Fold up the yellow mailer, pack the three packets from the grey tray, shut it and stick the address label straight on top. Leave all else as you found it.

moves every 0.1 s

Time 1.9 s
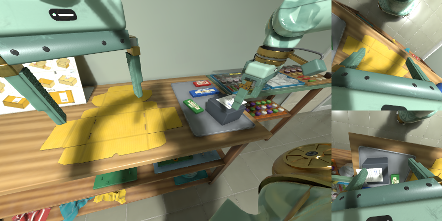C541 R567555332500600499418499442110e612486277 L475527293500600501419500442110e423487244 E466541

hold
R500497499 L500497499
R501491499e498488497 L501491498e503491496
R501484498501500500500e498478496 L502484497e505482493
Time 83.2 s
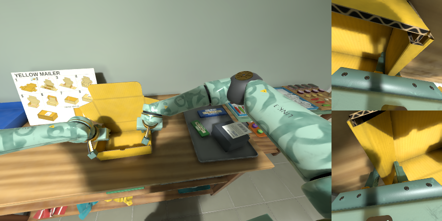C542 R475619345478592534403483484038e554540325 L420624337492590542401499483009e381543266 E487542

R503510500508501490487
R504508501506500492500
R504507500503500494490
R506507500501500498490
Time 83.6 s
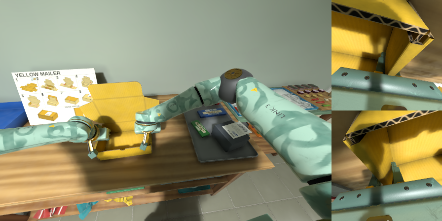C542 R477620345489589543401496483026e547537325 L420624337492591542401499483009e381543266 E487542

R508506501499500501490
R508506501499500501490
R507505501499500500490
R506505501499500499490
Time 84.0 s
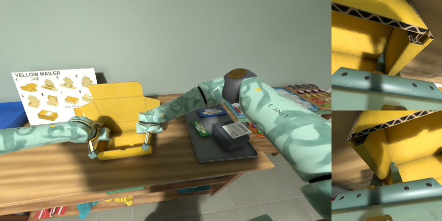C542 R478620345486589543402492484021e550538325 L421624337493591542401500483009e381543266 E487542

R505505501499500498490
R505506501500500494490
R504506501500500491500
R504507501500500492500
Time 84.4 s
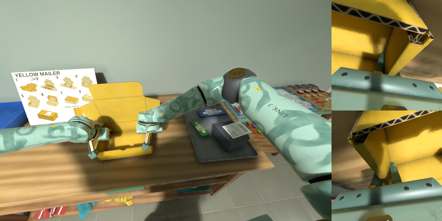C542 R478620345487589543402494484019e549537325 L421624337493591542401500483009e381543266 E487542

hold
hold
R501508500500500496511
R497509500500500496506
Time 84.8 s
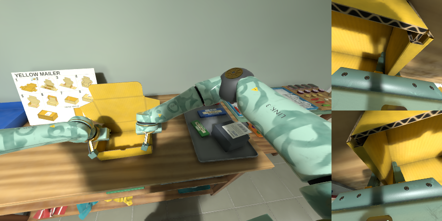C542 R479621345490590543401497484030e548537325 L421624337493591542401500483009e381543266 E487542

R496506501500500498500
R500500500500500500490
R504498500499499504500
R504499500499499505490
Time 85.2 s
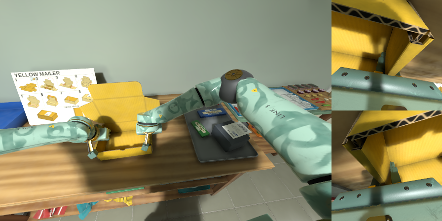C542 R478622345489590543401496483018e548538325 L420624337493591542401500484009e381543266 E487542

R504498500499500504491
R503498500500500502493
R502498500500500501493
R501498500500500501493
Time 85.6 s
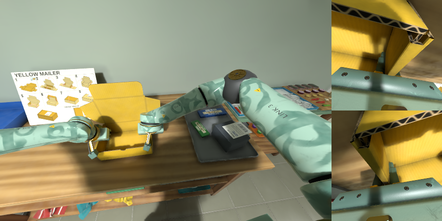C542 R479622345487590543402493484013e551538325 L421624337493590542401500484009e381543266 E487542

R501498500500500497494
R501499500501500494500
R500499500501499495494
R500499500500499499495
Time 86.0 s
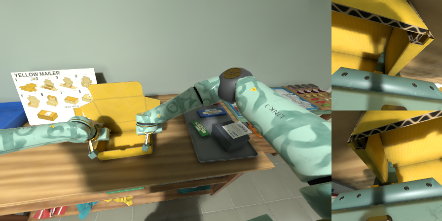C542 R480622346493590544401501483009e547537324 L421624337493591542401500484009e381543266 E487542

R499499500500500501495
hold
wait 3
R500503499500500501508
R500507499
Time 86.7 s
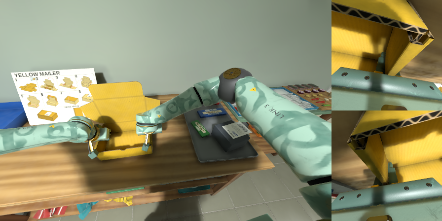C542 R480622346493590544401500484009e547537324 L421624337493591542401500484009e381543266 E487542

R501510499
R501514500499500500508
R501513500
R501509500500500500500
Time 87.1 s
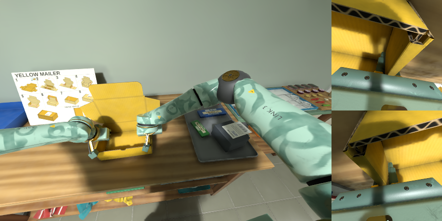C542 R480624346493590543401500483010e547538325 L421624337493591542401500483009e381543266 E487542

hold
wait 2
R500506501501500500490
R500504500 L499503501502500500527
hold
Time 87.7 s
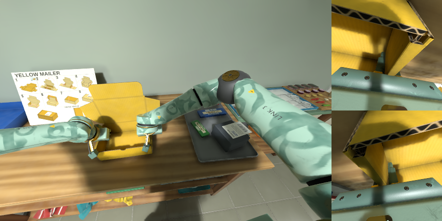C542 R480624345493590543401500483009e546538324 L421624337493591542401500483024e381543266 E487542

hold
hold
L500501500
L501485492
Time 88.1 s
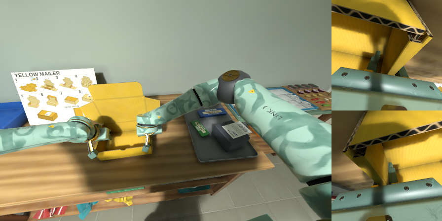C542 R480624345493590543401500483009e546538324 L421624337493590542401500483036e381543266 E487542

L502467484
L502455480
L500454480500500499495
L491456488498501496500
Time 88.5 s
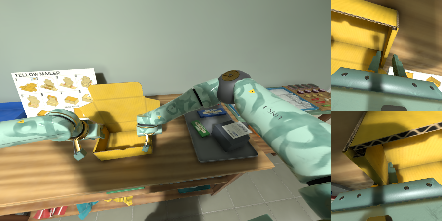C542 R480624345493590543401500483009e547538324 L421606329494590543401501483031e376535258 E487542

L480460498495502492493
L470468508493502488500
L465475515492502486492
L462479519492502485500
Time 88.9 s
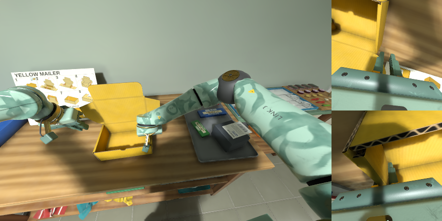C542 R480624345493590543401500483009e547538324 L408593332511593534403517485016e372531249 E487542

L463481521492502485493
L469484527492503485500
L478487534492503484492
R501503501 L492492537492502485500
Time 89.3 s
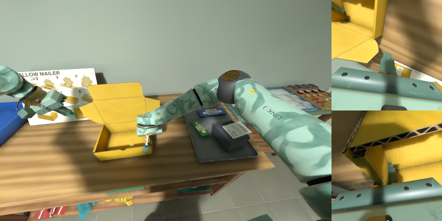C542 R480624345493590543401500483009e547538324 L396587344534591522408538486000e376532257 E487542

L502496538493502487500
L506499531495501491500
L504501517498500495500
hold
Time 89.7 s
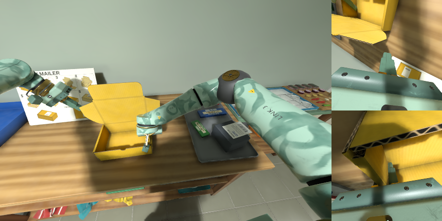C542 R480624345493590543401500483009e547538324 L397586353545588516413548485000e388536274 E487542

hold
L500500500
L505502499
L517506497e493508493
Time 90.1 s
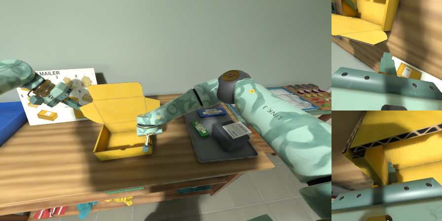C542 R480624345493590543401500483009e547538324 L399587353545588517413547485000e388536274 E487542

L521508489501499501500e484509483
L514505474503497501500
L506501463506496501500
L507499463508495502500
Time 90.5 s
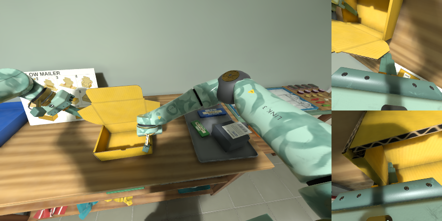C542 R480624346492590543402500482009e547538324 L405589343542588524413546484000e378538261 E487542

L514499470509495503500
L520499477511495505500
L525500483511494507500
L530500490511494508500
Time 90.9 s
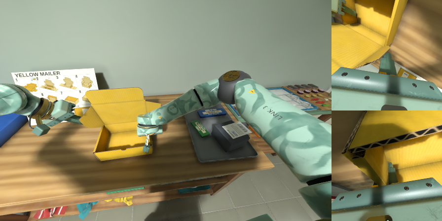C542 R480624346492590543402500482009e547539325 L413589335531586541410540483000e370538246 E487542

L532500498511495509500
L531500506512496511500
L526500510511496511500
L519500511509497510500
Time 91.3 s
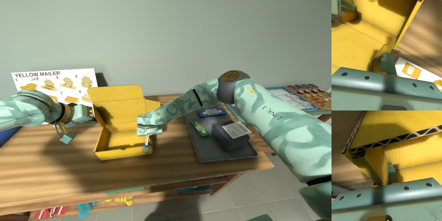C542 R480624346493590543401500484009e547539324 L425589337515582556406529482000e372537249 E487542

L513500510507498509500
L510501510506499508500e508497516
L510501511506499509500
L511501516507498513500
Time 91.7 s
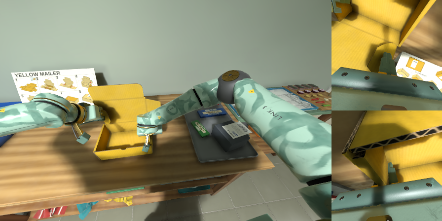C542 R480624346493590543401500484009e547538324 L429589342503577563403518483000e375536256 E487542

L511501520508498515500
L509501522507499514500
L506500519505500512500
L502500511
